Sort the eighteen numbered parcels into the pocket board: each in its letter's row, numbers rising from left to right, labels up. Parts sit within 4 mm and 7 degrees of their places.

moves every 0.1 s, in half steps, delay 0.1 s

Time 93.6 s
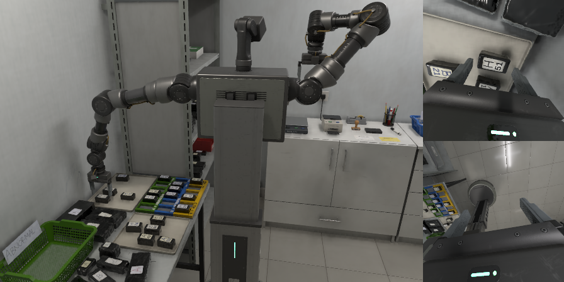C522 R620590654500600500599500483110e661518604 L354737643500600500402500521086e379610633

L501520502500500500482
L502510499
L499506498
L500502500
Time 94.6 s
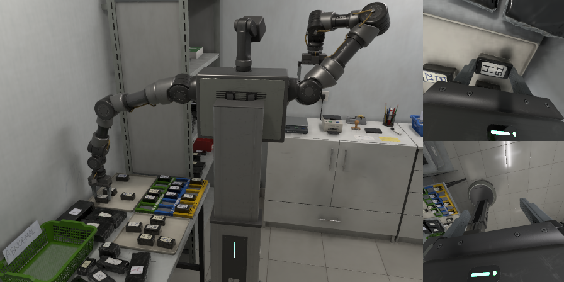C522 R620590654500600500599500483110e661518604 L354741643500600500402500521071e380614634

L502454499
L510438501500502500500
L535434505500514500500
L567444507500528500500
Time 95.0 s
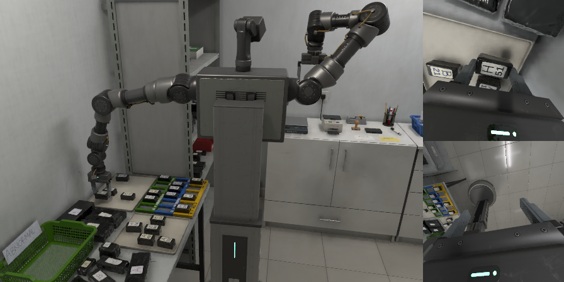C522 R619590654500600500599500483110e661518604 L356732643500600500402500522071e377602632

L597462511500544500500
L612480513500558500500
L621492513499570498500
L622498515499578498500
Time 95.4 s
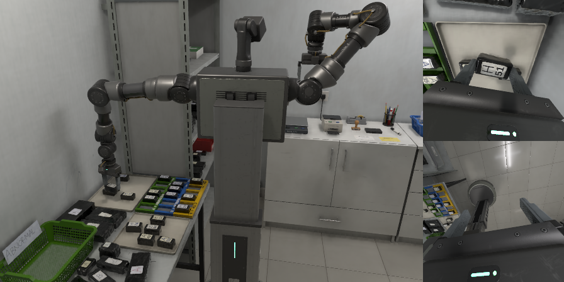C522 R620590654500600500599500483110e661518604 L374726645499600501415499552071e376595630

L619500514499586498500
L622502515500592500500
L620500516500598500500
L622500515500602500500
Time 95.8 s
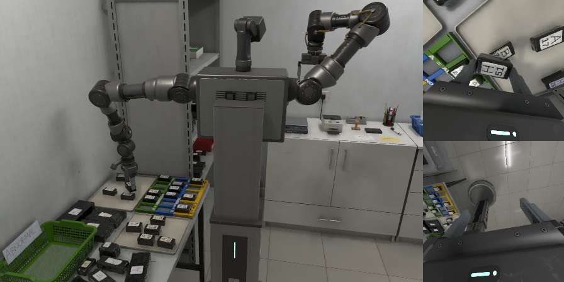C522 R619590654500600500599500483110e661518604 L398725648500600500458500591071e377599633

L619500514500604500500
L621500513500606500500e524552549
L622500515500606500500e531558556
L622500515500606500500
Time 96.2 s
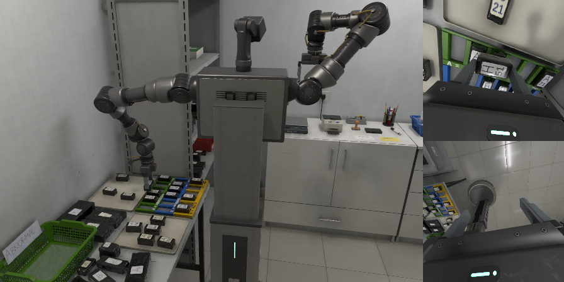C522 R620590654500600500599500483110e661518604 L419725650500600500519500598071e380607638

L621500513500604500500
L619500514500600500500
L622500515500596500500
L619500514500590500500e592570594
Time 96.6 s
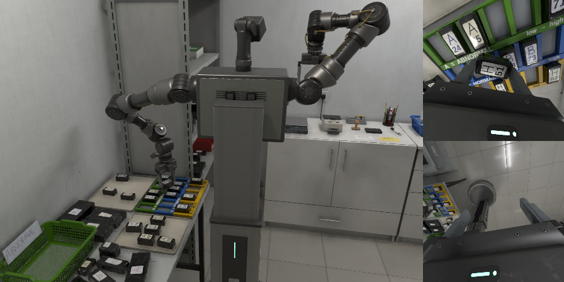C522 R620590654500600500599500483110e661518604 L445725653500600500583500555071e393624655

L612504513500584500500
L598508513500578500500
L574512508498566501500
L551514505501554502500
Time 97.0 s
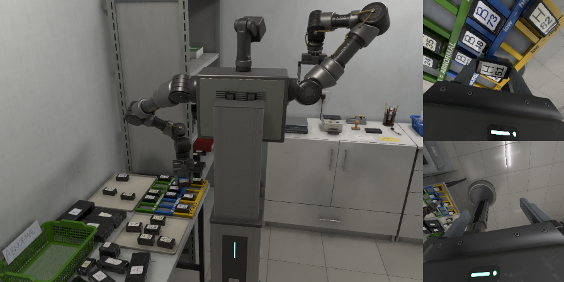C522 R620590654500600500599500483110e661518604 L464726655500600500600500508071e407632668

L527512503500536500500
L512510500500522500500
L502506499
hold
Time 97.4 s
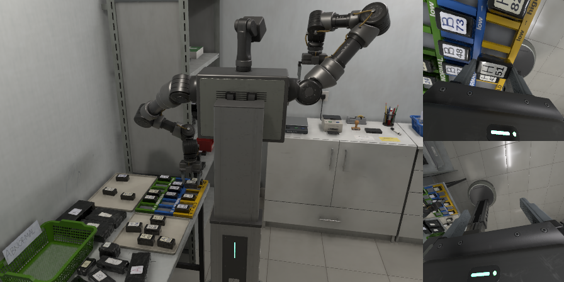C522 R620590654500600500599500483110e661518604 L472729656500600500598500479071e415637672

hold
hold
hold
hold
L497516499
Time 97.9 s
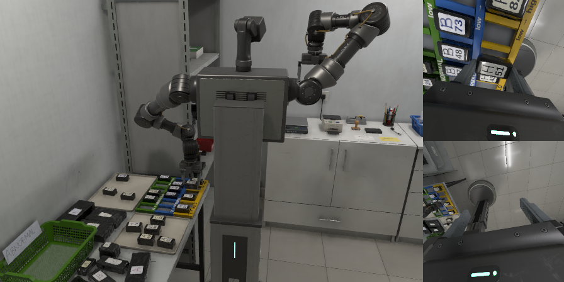C522 R620590654500600500599500483110e661518604 L472729656500600500598500479071e415637672

L497532499
L499540498500498500500
L500538500
L500534500
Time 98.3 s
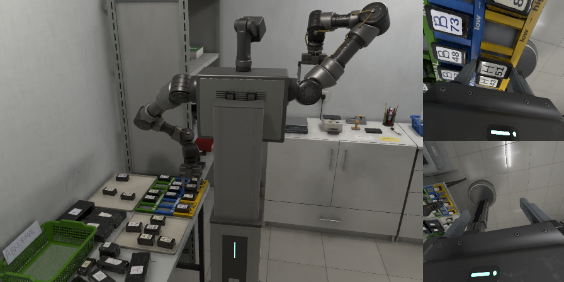C522 R620590654500600500599500483110e661518604 L471735656500600500598500480071e415639670

L500530500
L501522502
L501512502502500499510
L500506500500500500509
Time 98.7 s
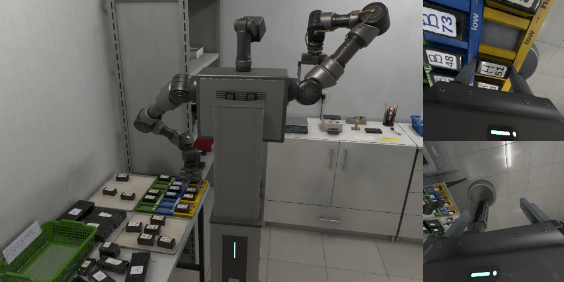C522 R620590654500600500599500483110e661518604 L471740656500600500598500480071e415642668

hold
hold
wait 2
L500488500
L499478498
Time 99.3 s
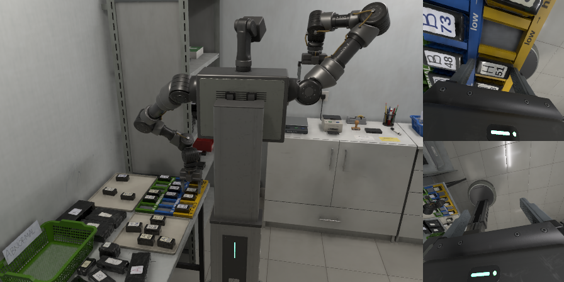C522 R620590654500600500599500483110e661518604 L471741656500600500598500480080e415642668

L494460485502498499500
L485450467500492500472
L474448439500484500500e469480486
L463458417500476500500e460486468
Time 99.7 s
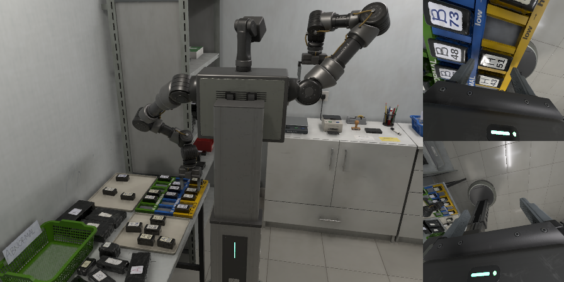C522 R620590654500600500599500483110e661518604 L470733652500600500599500483069e411639667

L454474397500468500500
L454490393500464500500
L456498396499462498500
L460500403499462498500
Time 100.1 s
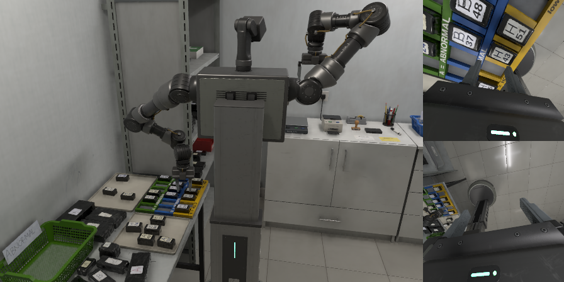C522 R620590654500600500599500483110e661518604 L461728632500600500600500505052e399637652

L462500411500460500500
L464500419500460500500
L464500422500460500500e459484383
L462500418502458499500e471490387
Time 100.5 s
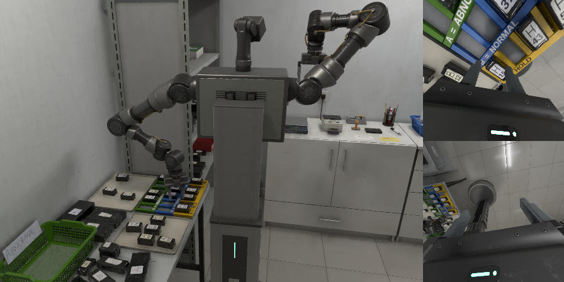C522 R619590654500600500599500483110e661518604 L454728617500600499596500528052e390634635

L454500406502452499500
L450500399503448501500
L451502396503448501500
L452502394503448501500
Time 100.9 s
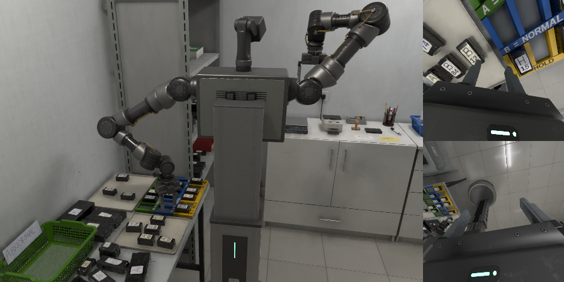C522 R620590654500600500599500483110e661518604 L445728596500600499580501560052e385632612

L452502394502448499500
L454502393502450499500
L454502393500452500500
L457504398500454500500e507502457
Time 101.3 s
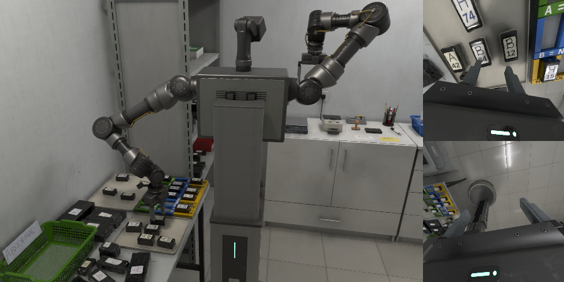C522 R620590654500600500599500483110e661518604 L435728575501600500555499584052e385630601

L460508412500458500500
L471512434500466500500
L479516452498470501500
L489516474498478501500
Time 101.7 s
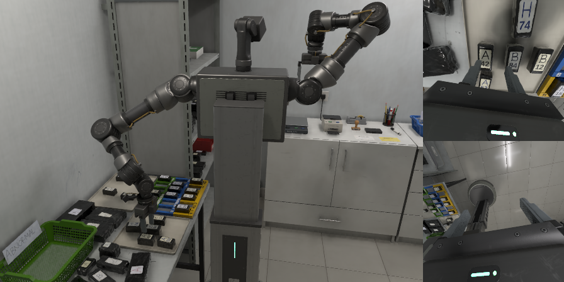C522 R620590654500600500599500483110e661518604 L428730560501600501533499594052e386631596

L495512491500488500500
L500506500500496500500
L500504500
hold
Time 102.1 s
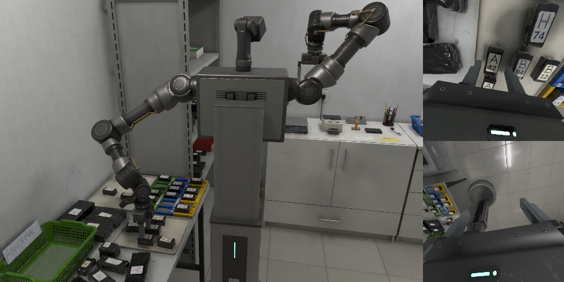C522 R620590654500600500599500483110e661518604 L427732557501600500523499597052e387632594

L500500500
hold
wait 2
L502514499
L504528500
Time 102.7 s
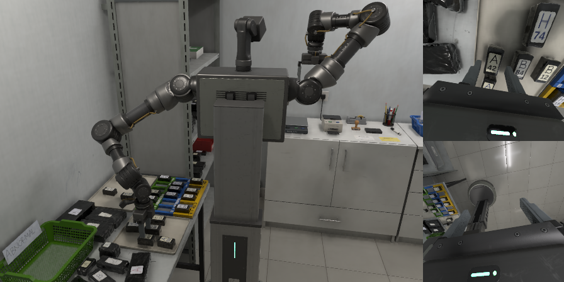C522 R620590654500600500599500483110e661518604 L427732557500600500523500597052e387632594

L503538501500502500500
L500536500
L502530499
L502522499500500500482
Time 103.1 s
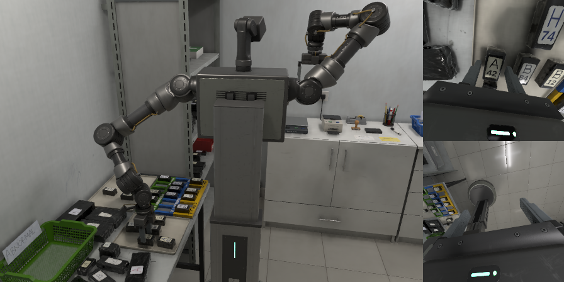C522 R620590654500600500599500483110e661518604 L427740557500600500524500597052e389636593

L500512500
hold
hold
hold
hold
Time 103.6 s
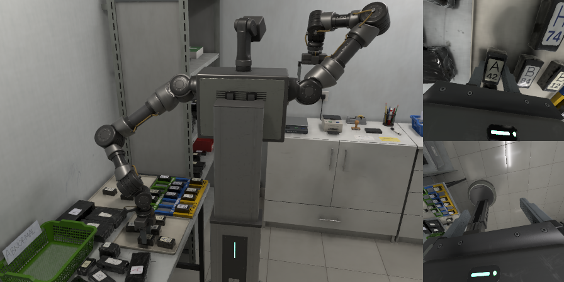C522 R620590654500600500599500483110e661518604 L427742557500600500524500597037e390637593

L500490500
L500476500
L499454503
L500438512
L499434538
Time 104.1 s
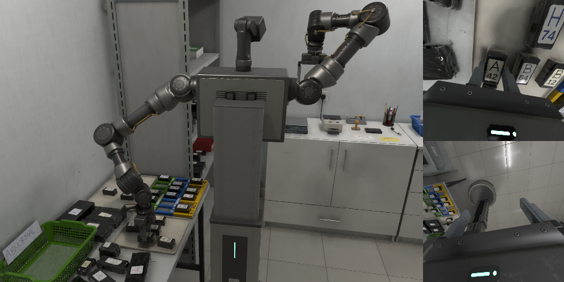C522 R620590654500600500599500483110e661518604 L427737557500600500524500597037e389634593

L496446569
L496466600
L495480619500498500500
L495492626
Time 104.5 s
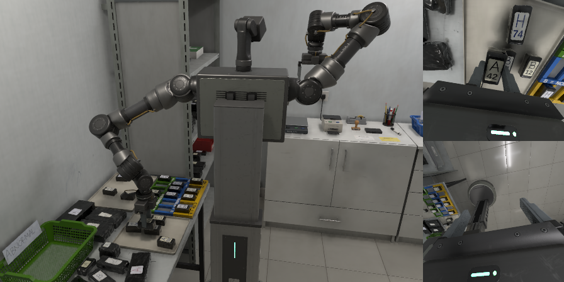C522 R620590654500600500599500483110e661518604 L427726572500600500524500597037e381624604

L495498626
L495500623
L497500622
L496500625
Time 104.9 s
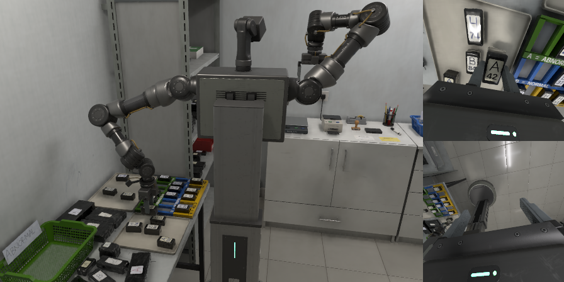C522 R620590654500600500599500483110e661518604 L426726596500600500523500597037e378615619

L495500623
L495500623
L495500623500498500500
L494498621
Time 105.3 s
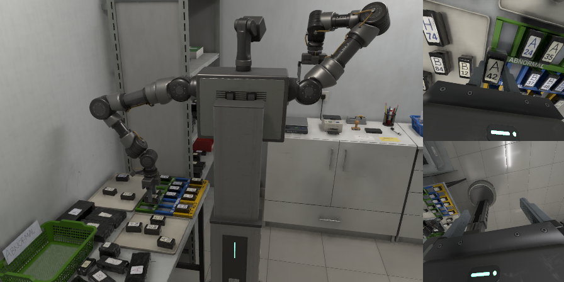C522 R620590654500600500599500483110e661518604 L426726621500600501523499597037e378609628

L494498621
L494500621e512510544
L494502621498500501500
L495504614
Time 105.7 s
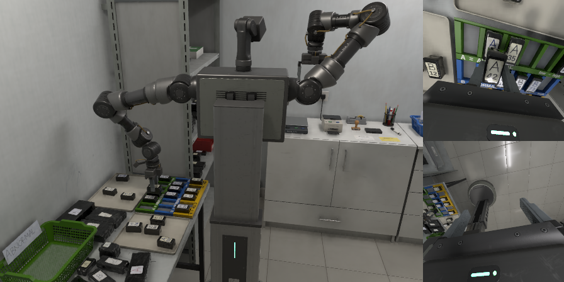C522 R620590654500600500599500483110e661518604 L425726645500600501522499598037e380611636

L497506601498498501500
L497510578
L497514555
L500514528
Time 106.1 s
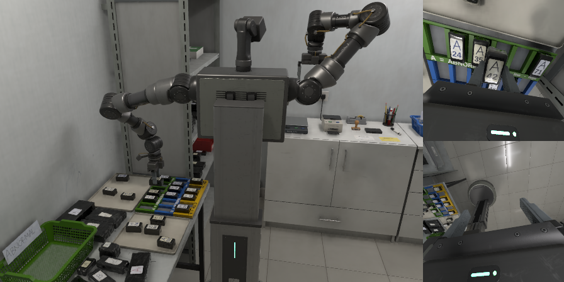C522 R620590654500600500599500483110e661518604 L424727662500600500521500598037e383615641

L499510510
L500506500
hold
hold
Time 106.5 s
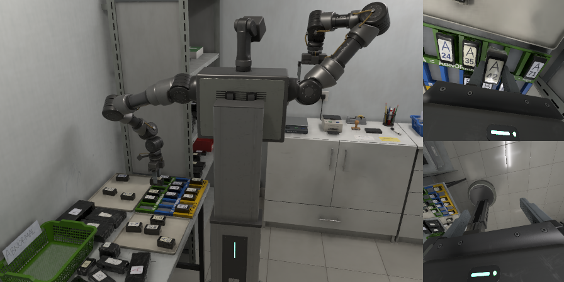C522 R620590654500600500599500483110e661518604 L424729666500600500521500598037e384617643

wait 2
L502514499
L503530501
L502540499
L500540500
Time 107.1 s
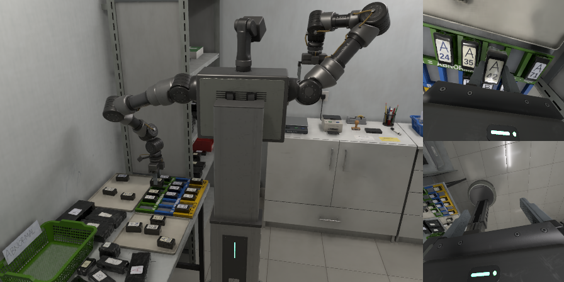C522 R620590654500600500599500483110e661518604 L424733666500600500521500598037e386620643

L500536500
L500530500
L500520500
L500512500502500499510
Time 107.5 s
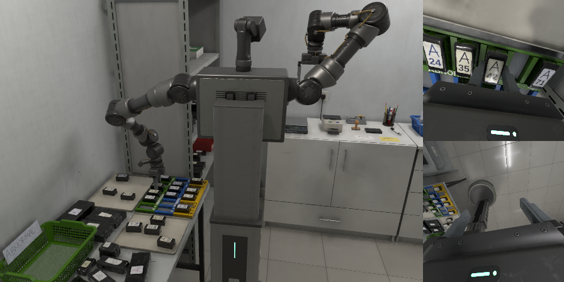C522 R620590654500600500599500483110e661518604 L424740666500600500521500598037e387625643

L501504502502500499509
L500502500
hold
hold
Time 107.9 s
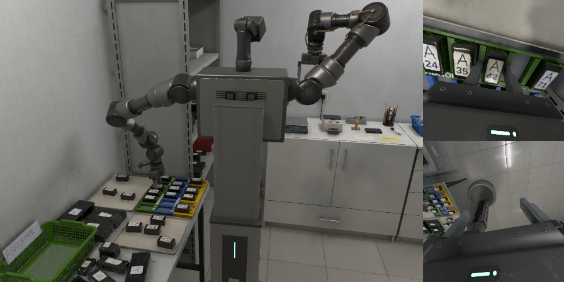C522 R620590654500600500599500483110e661518604 L424741666500600500521500598046e387625643

hold
L500488500
L496476498
L483458494
L465446483500498500506
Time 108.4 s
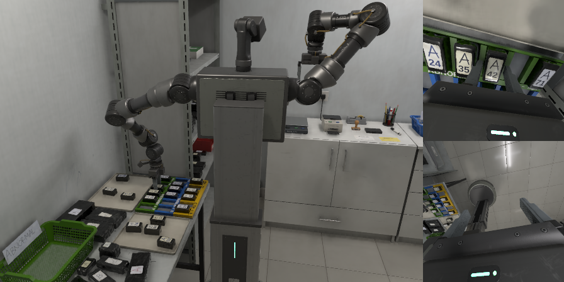C522 R620590654500600500599500483110e661518604 L424738666500600500521500598046e387623643

L436448470
L411460459
L396478452
L393490451
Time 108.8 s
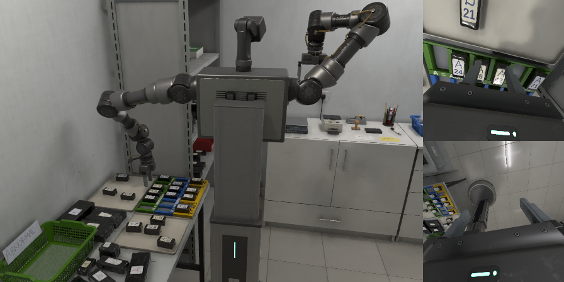C522 R620590654500600500599500483110e661518604 L410729660500600500520500598052e380611638

L398502453
L409508458500498500500
L431514469
L454516481
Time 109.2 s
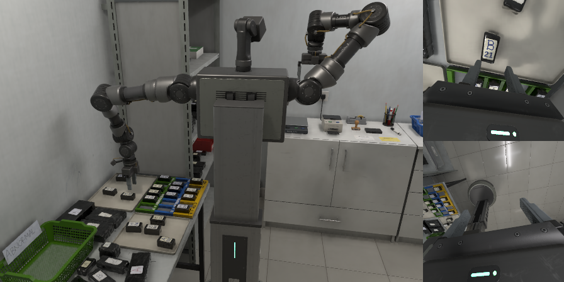C522 R620590654500600500599500483110e661518604 L390730651500600500519500598052e377601632

L477516488
L490512494
hold
hold
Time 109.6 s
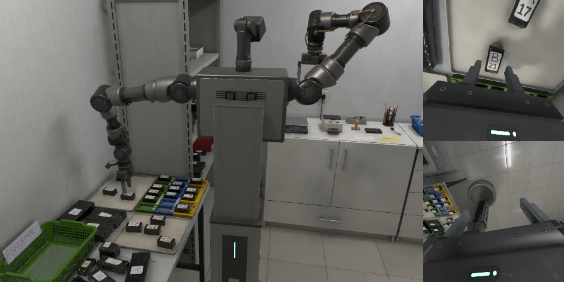C522 R620590654500600500599500483110e661518604 L386732649500600500519500598052e377603632

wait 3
L501514502
L503530501
L503540501
L500538500
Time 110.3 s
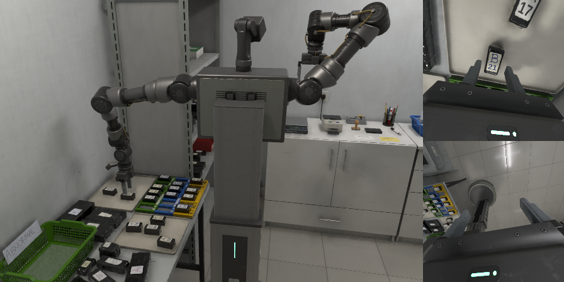C522 R620590654500600500599500483110e661518604 L387735649500600500519500598052e378605632

L500530500
L500520500
hold
hold
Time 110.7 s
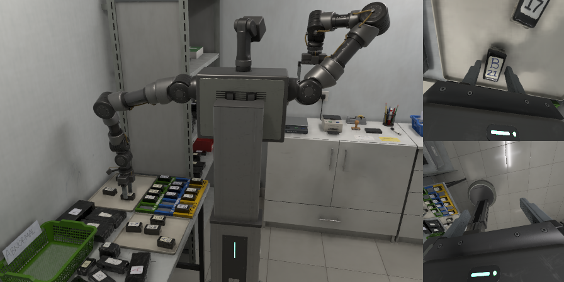C522 R619590654500600500599500483110e661518604 L387741650500600500519500598052e379611632

hold
L501500502500500500482
L500502500
hold
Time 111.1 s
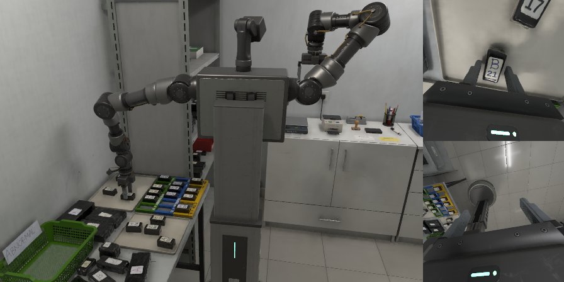C522 R620590654500600500599500483110e661518604 L387741650500600500519500598037e379612633

hold
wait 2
L500490500
L502478499
L503456501
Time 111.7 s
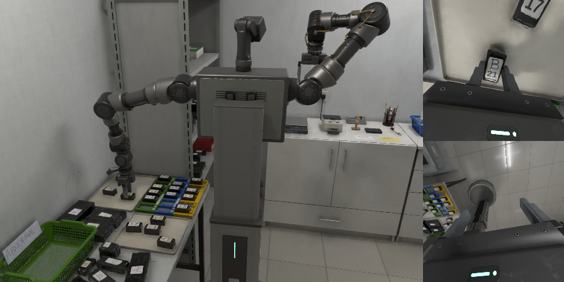C522 R620590654500600500599500483110e661518604 L387740649500600500519500598037e379611632

L510440497
L533436490
L563444482
L592462474
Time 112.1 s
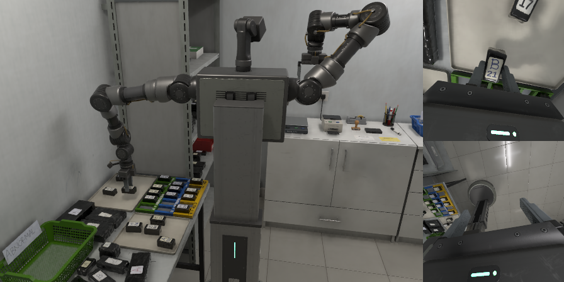C522 R620590654500600500599500483110e661518604 L393728648500600500519500598037e377600631

L605478469
L616492465499502498500
L614498466
L616500465
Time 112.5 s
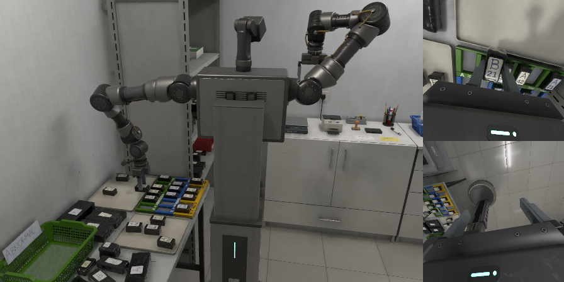C522 R620590654500600500599500483110e661518604 L411725642500600500520500598037e377601631

L614502466e519564517
L606504468
L595508472500502500500
L570512478
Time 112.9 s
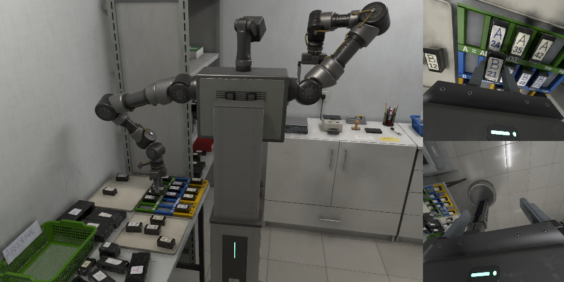C522 R620590654500600500599500483110e661518604 L435726635500600500520500598037e381617634

L551514484
L527514491
L511512496
hold
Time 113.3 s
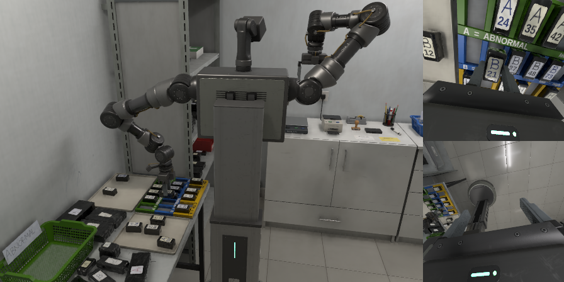C522 R620590654500600500599500483110e661518604 L442729633500600500521500598037e384624635

hold
hold
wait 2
L500514500
L500530500
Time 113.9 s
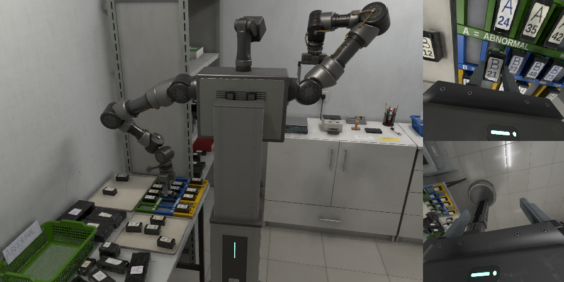C522 R620590654500600500599500483110e661518604 L442730633500600500521500598037e385624635

L500540500
L500540500
L500536500
L502530499
